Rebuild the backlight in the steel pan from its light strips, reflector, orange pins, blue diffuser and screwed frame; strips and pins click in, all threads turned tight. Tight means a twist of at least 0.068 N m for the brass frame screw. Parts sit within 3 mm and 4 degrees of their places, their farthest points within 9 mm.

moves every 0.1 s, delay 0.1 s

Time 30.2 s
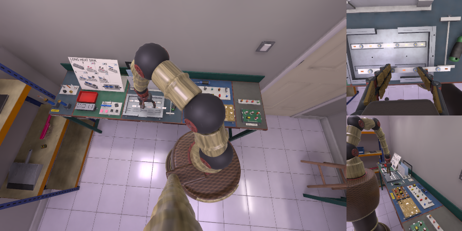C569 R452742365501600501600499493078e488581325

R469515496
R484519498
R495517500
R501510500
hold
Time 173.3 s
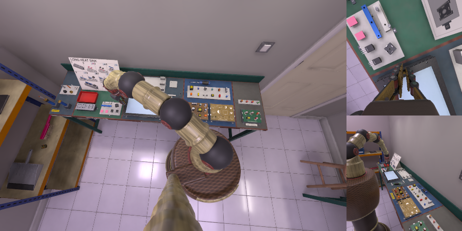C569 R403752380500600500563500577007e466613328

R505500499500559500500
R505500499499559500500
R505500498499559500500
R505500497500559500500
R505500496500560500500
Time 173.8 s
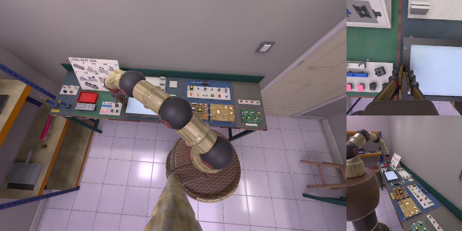C569 R405752381500600500598500479007e466613329

R504500496500560500500
R504500495500559500500
R503500495500559500500
R502500495500559500516
R501500495500559500500
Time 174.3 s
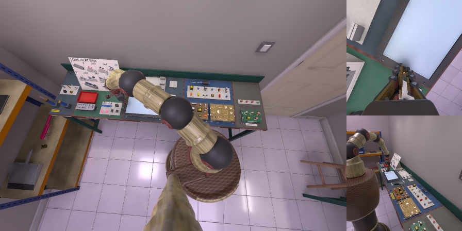C569 R406752379501600500525500403007e466612329

R501500495500551501500
R501499498500511501500
R501498501500467500500
R501498503500446500500
R500498503500441500500
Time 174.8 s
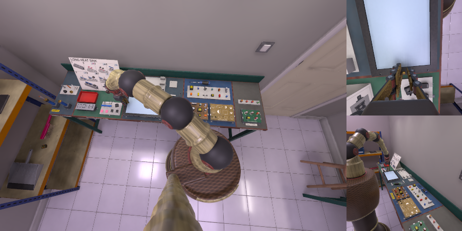C569 R406752379500600500507500400022e466611329

R500498502500441500500
R500498501500441500500
R499498501501441500500
R498498500501441500500
R497498499500442500500
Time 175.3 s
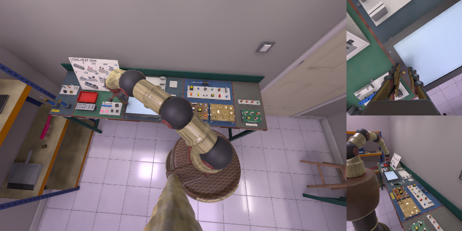C569 R405752380500600501592500462023e466612329

R498498499500442500500
R498498499500441500500
R498498499500441500500
R499498498500442500500
R500498496500442500500
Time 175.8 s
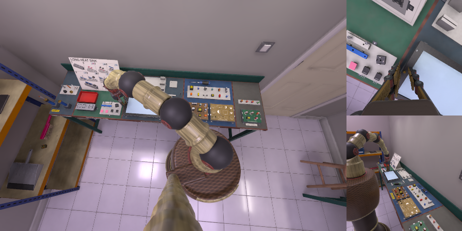C569 R403752380500600500576500565023e466613329

R500498495500441501500
R500498496500441501500
R501498496501442500500
R502498496501442500500
R503498496500441500500
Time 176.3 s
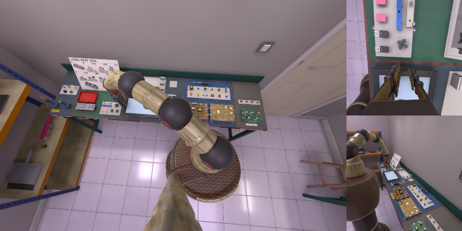C569 R403752378500600500478500598023e465612328

R504498497500441500500
R504498497500442500500
R505498498500442500500
R505499498500441500500
R505498499500441500500
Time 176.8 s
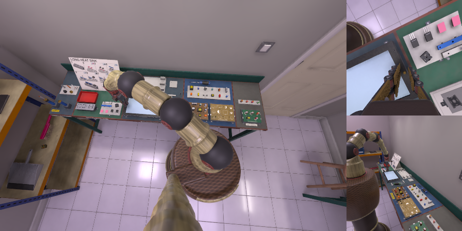C569 R404752377500600499403501525023e466611328

R504498500501442501500
R503499501500446501500
R504499500500466500500
R502498500500487500500
hold
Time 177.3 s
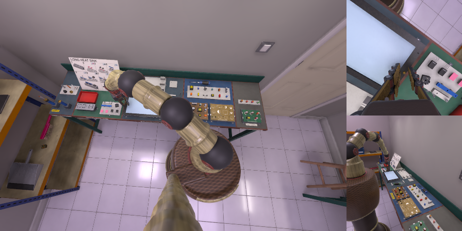C569 R405752377500600500418500443023e466611328

hold
hold
R501500498
R501502498
R502498499
hold
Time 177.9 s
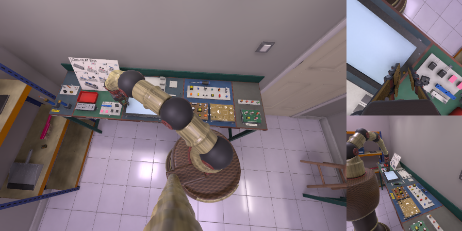C569 R405752377500600500418500443023e466611328

R501498499
R501498499
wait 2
R501498499500501500477
hold
R502498499500501500500
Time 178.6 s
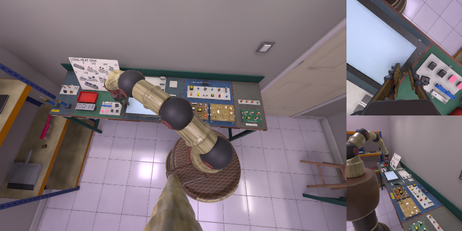C569 R405752377501600500417500444023e466611328

hold
hold
R501498499500504501500
R499498498500524501500
R498498498500545500500
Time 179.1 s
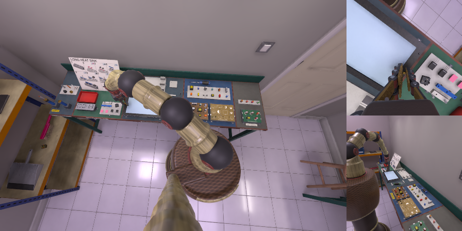C569 R406752377500600500413500450008e466611328

R497498498500555500500
R497498499500558500500
R498498500500558500500
R498498501500558500500
R499498501500559501500
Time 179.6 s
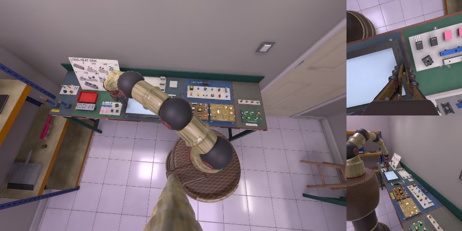C569 R404752377500600500413500549007e465612327

R499498502500559501500
R500498502500558500500
R501498502500558500500
R502498502500559500500
R503498502500559500500
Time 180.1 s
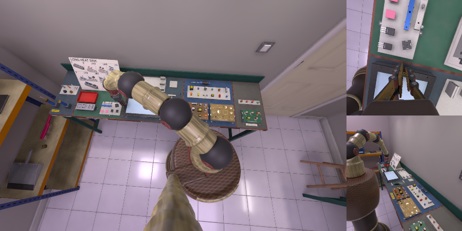C569 R403752379500600500504500600007e465613328

R504499501500559501500
R504499501500559501500
R505499500499558500500
R505499500499558500500
R505499499499559500500
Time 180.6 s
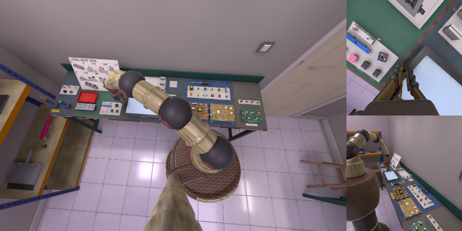C569 R404752380500600500591500542007e466613329

R505499498500559500500
R505499497500558500500
R505499496499558500500
R504499495499559500500
R503499495500559500500
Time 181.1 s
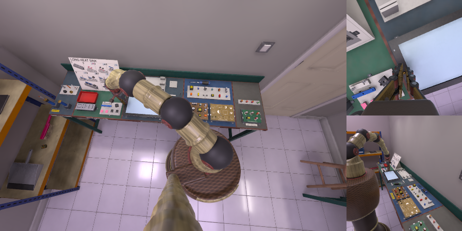C569 R406752380500600500579500439007e466612329

R503499495500558500500
R502499494499558501516
R501499494499558501500
R500499495500551500500
R500498498500510500500
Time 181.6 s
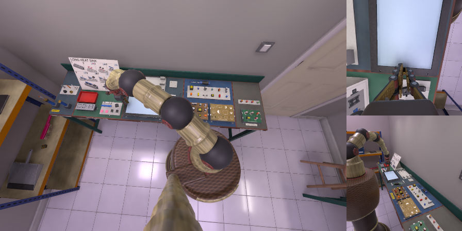C569 R406752378500600500483500401008e466611328

R500497501500466500500
R501497503500445500500
R501498502500441500500
R501498502500441500500
R500498501500441500500
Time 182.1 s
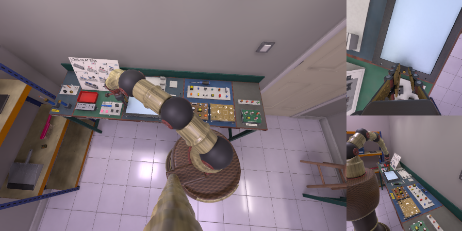C569 R406752379500600500550500413023e467611329

R499498501500442500500
R498498501500442500500
R497498500500441500500
R497498499500441501500
R498497499500442501500
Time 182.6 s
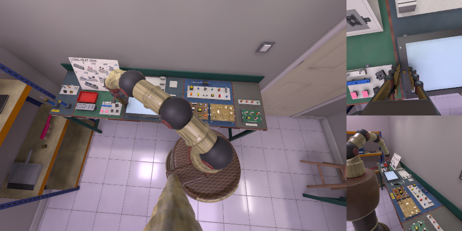C569 R404752380500600500600500505023e466613329

R498498498501442500500
R499498497501441500500
R500498496500441500500
R501498496500442500500
R500498496500442500500
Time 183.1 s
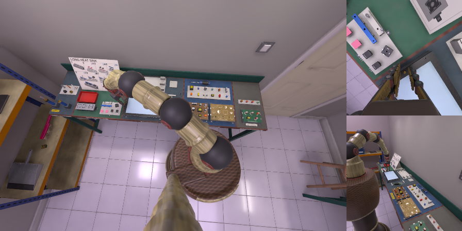C569 R403752379500600500542500591023e466613328

R501498496500441500500
R502498496500441500500
R503498496500442500500
R503498496500442501500
R504498497500441501500
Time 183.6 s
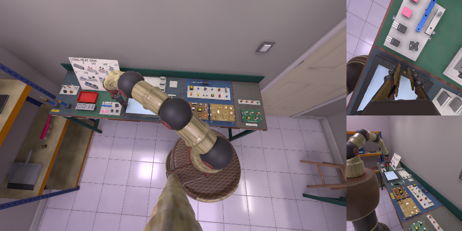C569 R403752377500600499439501579023e465612328

R504498498501441500500
R505498499501442500500
R505498499500442500500
R505498500500441500500
R504498500500445500500
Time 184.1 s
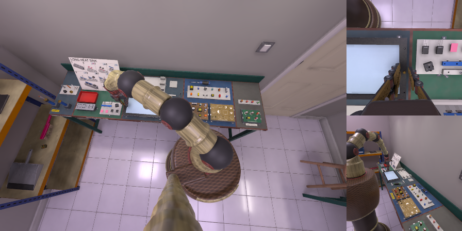C569 R405752377500600500402500481023e466611328

R503498500500466500500
R502498499500488500500
hold
hold
hold
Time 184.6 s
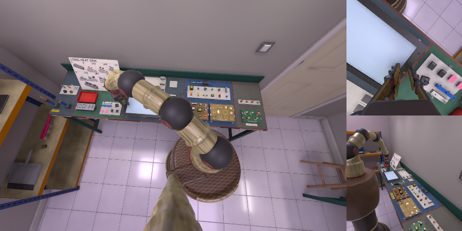C569 R405752377500600500418500443023e466611328

R502499499
hold
R502499499
hold
hold
R502500499
R502501499
R501498499
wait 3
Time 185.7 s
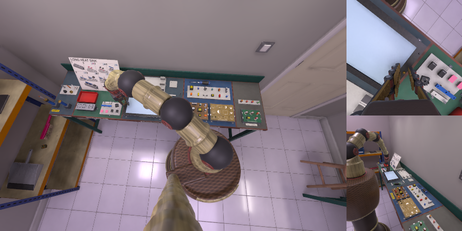C569 R405752377501600500418500443023e466611328

hold
hold
R502498499500500500477
hold
R502498499500501501500
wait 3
R500498500500504500500
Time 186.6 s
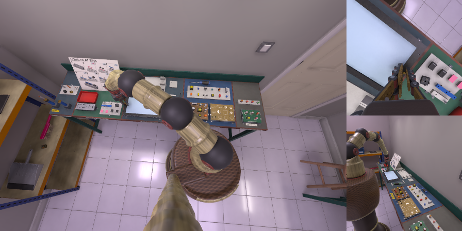C569 R406752377500600500417500444008e466610328

R499498499500524500500
R498498499500545500500
R498498499500556500500
R498498500500558500500
R498498501500558500500
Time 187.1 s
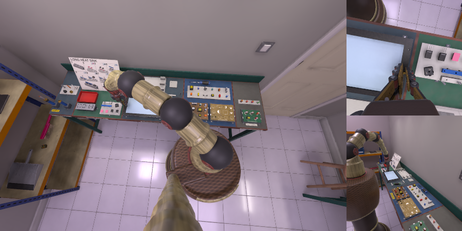C569 R404752377500600500400501508007e466611328

R499498501500558501500
R499498502500559501500
R500498502500559500500
R501498503500558500500
R502498503500558500500
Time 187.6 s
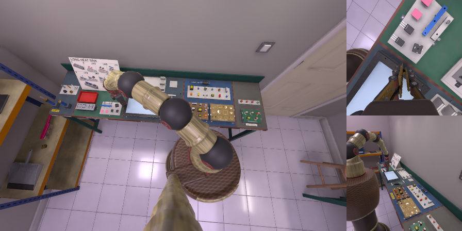C569 R403752378500600500461500592007e466613328

R503499503500559500500
R503499502500559500500
R504499502500559500500
R505499501500558500500
R505499500500558500500
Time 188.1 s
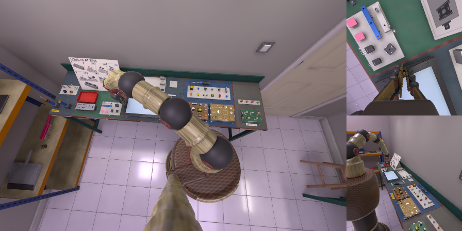C569 R403752380500600500564500577007e466613329

R506499500500559500500
R506499499500559500500
R506499498500558500500
R505499497500558500500
R505499496499559500500
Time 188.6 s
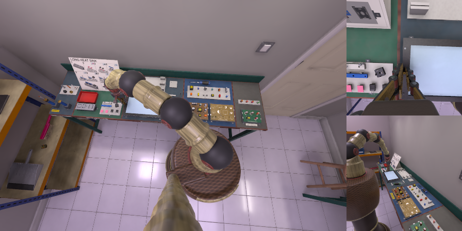C569 R405752381500600501598500478007e466613329

R504499496499559500500
R504499495500558500500
R503499495500558500500
R502499495500558500516
R501499495500558501500
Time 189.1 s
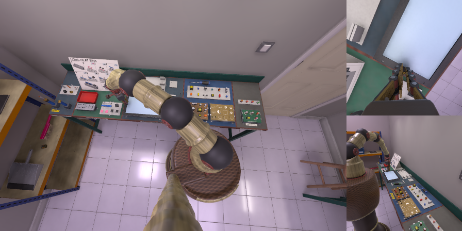C569 R406752379501600500525500403007e466611329

R500499495500551501500
R500498498500510500500
R500497501500466500500
R501497503500445500500
R501498502500442500500
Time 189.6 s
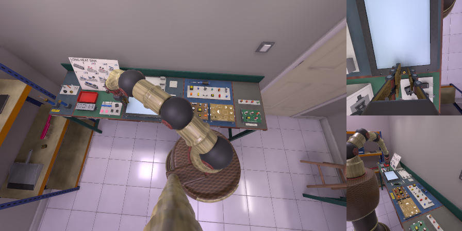C569 R406752379500600500508500400023e467611329

R500498502500441500500
R500498501500441500500
R499498501500442500500
R498498501500442500500
R497498500501441500500
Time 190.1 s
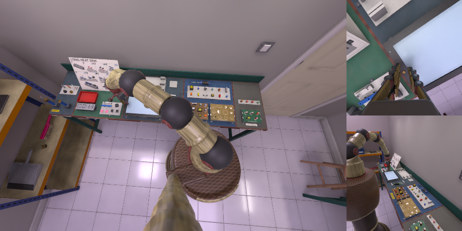C569 R405752380500600500592500461023e466612329

R497498499501441501500
R497497499500441500500
R498498499500442500500
R499498497500442500500
R500498496500441500500
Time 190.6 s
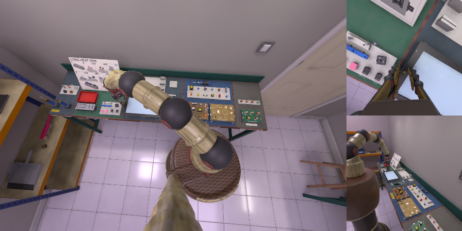C569 R403752380500600500577500564023e466613329

R501498495500441500500
R501498496500442500500
R501498496500442500500
R502498496500441501500
R503498496500441501500
